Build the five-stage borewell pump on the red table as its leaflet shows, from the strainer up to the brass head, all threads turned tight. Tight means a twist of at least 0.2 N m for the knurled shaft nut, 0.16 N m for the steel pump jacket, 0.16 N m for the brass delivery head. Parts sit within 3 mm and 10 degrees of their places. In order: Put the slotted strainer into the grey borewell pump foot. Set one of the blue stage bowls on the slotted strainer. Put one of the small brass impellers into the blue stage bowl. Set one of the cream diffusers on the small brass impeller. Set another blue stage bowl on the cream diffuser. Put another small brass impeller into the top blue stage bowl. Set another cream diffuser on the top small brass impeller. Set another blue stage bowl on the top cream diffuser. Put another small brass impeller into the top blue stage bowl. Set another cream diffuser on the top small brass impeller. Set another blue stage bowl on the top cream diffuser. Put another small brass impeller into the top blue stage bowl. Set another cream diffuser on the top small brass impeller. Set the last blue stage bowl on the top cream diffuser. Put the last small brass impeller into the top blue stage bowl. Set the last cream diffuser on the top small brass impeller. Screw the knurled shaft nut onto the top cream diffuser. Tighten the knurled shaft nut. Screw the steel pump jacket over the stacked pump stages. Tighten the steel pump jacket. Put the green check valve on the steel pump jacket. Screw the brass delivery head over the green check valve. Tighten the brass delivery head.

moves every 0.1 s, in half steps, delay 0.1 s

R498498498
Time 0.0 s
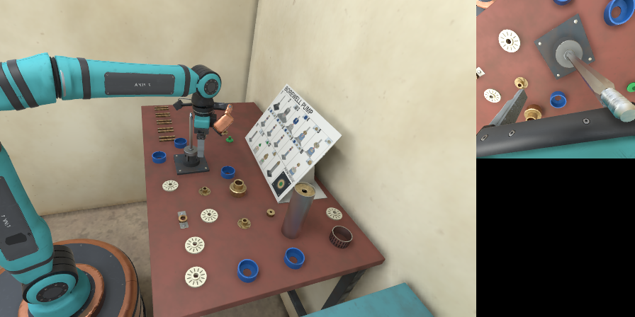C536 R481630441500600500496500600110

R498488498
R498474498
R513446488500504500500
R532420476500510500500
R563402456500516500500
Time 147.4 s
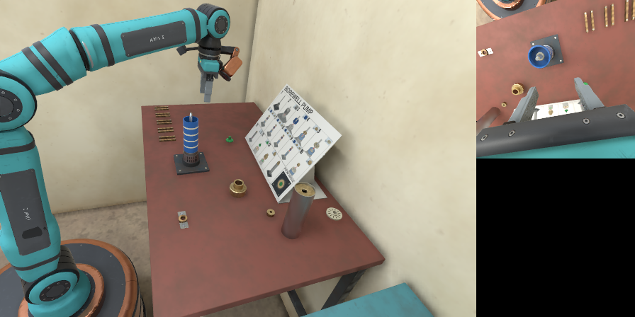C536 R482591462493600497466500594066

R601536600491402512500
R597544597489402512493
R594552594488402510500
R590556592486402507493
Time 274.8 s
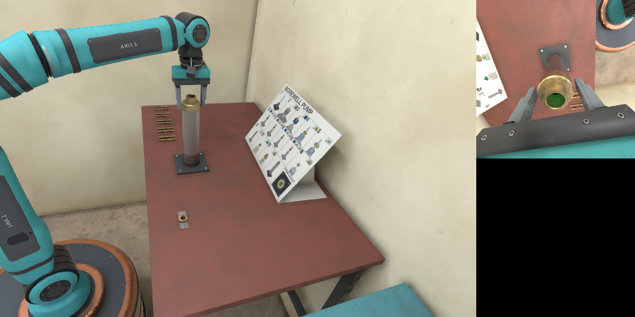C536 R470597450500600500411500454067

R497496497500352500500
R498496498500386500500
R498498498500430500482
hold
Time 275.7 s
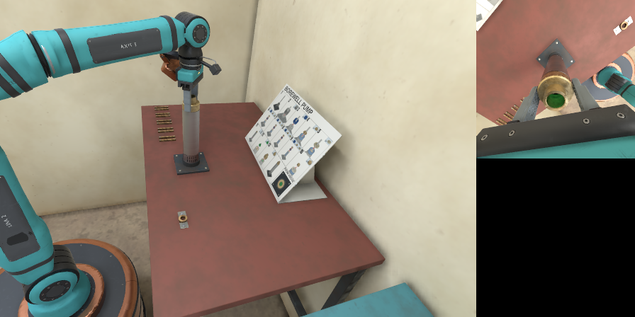C536 R470597450500600500482500402057

R498498498500588500500
R498498498500626500500
R498498498500640500500
R498498498500644500500
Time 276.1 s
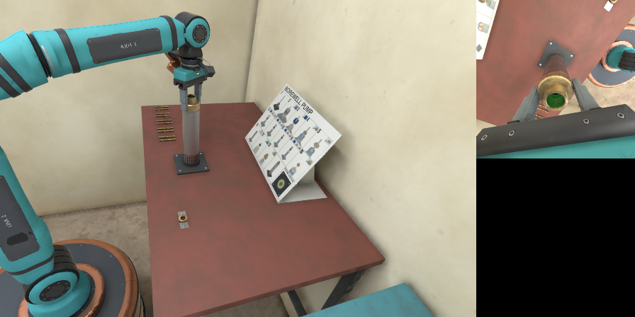C536 R470597450500600500442500419057

R498498498500644500500
R498498498500644500500
R498498498500644500500
R498498500500646500500
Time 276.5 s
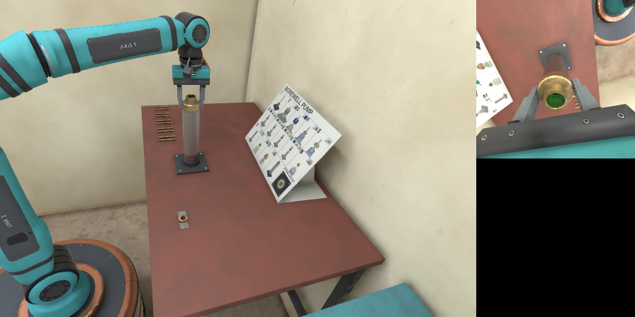C536 R470597450500600500402500483057

R498498500500646500500
R498498500500646500500
R498498498500646500500
R498498498500646500500
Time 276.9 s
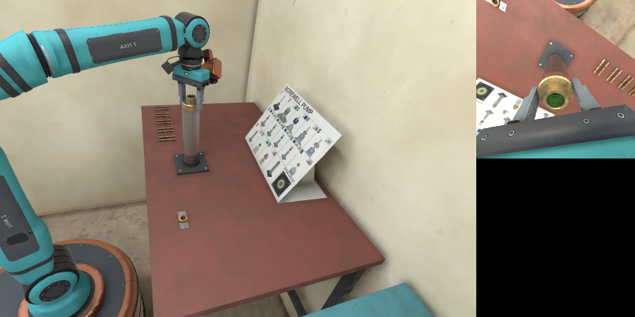C536 R470597450500600500418500558057

R498498498500646500500
R498498498500646500500
R498498498500646500500
R498498498500644500500
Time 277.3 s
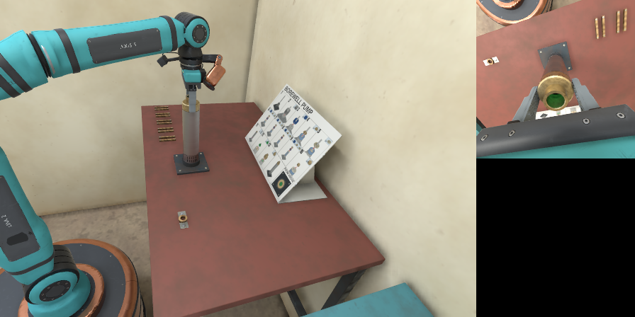C536 R470597450500600500483500599057

R498498498500644500500
R498498498500644500500
R498498498500646500500
R498498498500646500500
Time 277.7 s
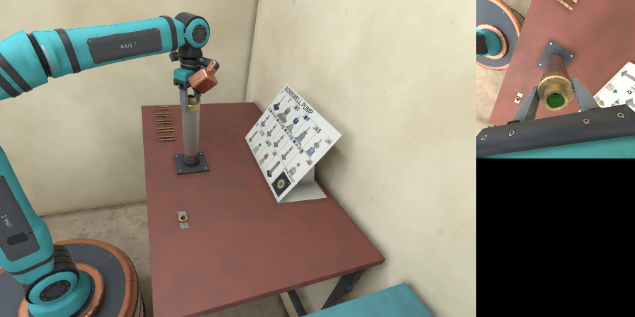C536 R470597450500600500557500582057

R498498498500646500500
R498498498500646500500
R498498498500646500500
R498498498500646500500
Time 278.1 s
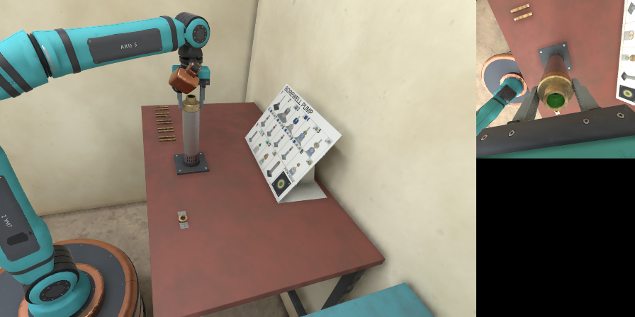C536 R470597450500600500599500517057

R498498498500638500500
R498498498500602500500
R498498498500560500500
hold
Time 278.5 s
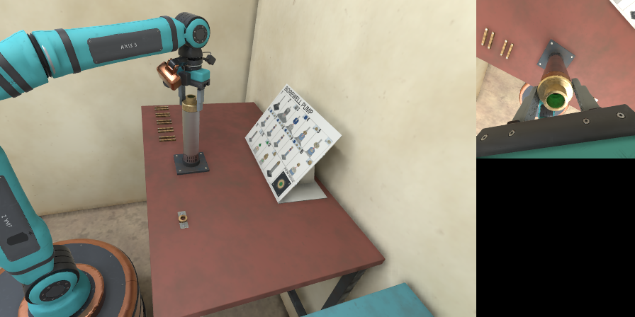C536 R470597450500600500587500451057

hold
hold
hold
R498498498500500500510
hold
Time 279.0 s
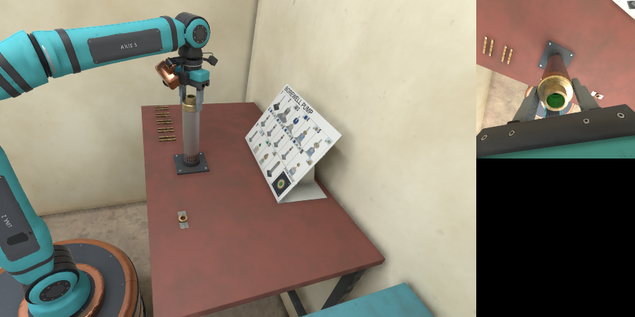C536 R470597450500600500584500446057

hold
hold
R497498497500492500500
R497498497500454500500
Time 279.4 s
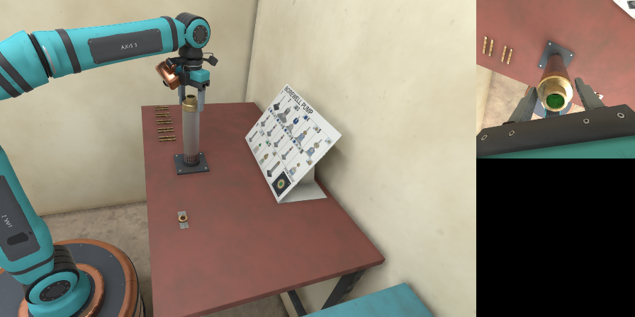C536 R470597450500600500584500446067

R497498497500410500500
R498496500500376500500
R498496500500358500500
R498496500502352500500
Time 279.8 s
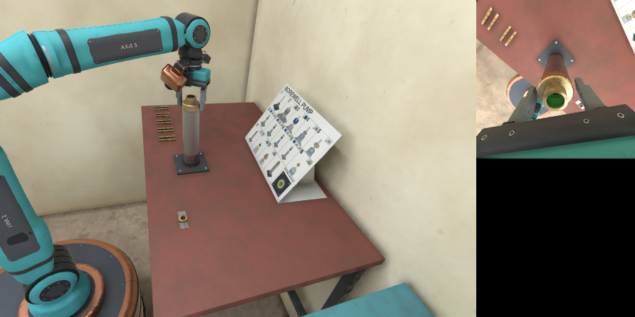C536 R470597450500600500599500488067

R497498497502350500500
R497498497502350498500
R497498497500350498500
R498498498500350498500
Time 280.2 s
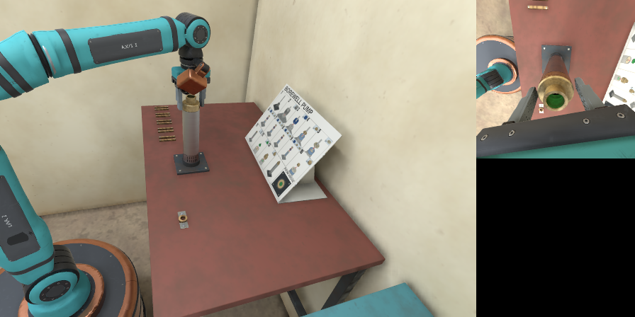C536 R470597450499600500578500563067

R498498498500350498500
R498498498500350500500
R498496498500350500500
R498496498500350500500
